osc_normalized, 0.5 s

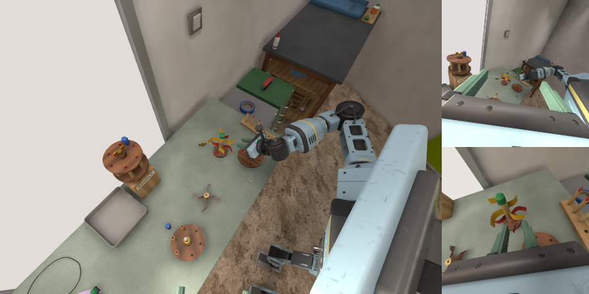R 461 -438 965, 71 -30 -64, -38 -93 1, 28. L 399 118 1297, 28 -95 -11, -95 -29 10, 110. Base. Camera 424 75 1757, 13 -50 -86, -94 -34 5

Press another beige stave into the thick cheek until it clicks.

[-0.187, -0.711, -0.061, 0.001, -0.002, -0.381, 0.50, 0.000, 0.000, 0.000, 0.000, 0.000, 0.000, -1.00, 0.000, 0.000, 0.000]
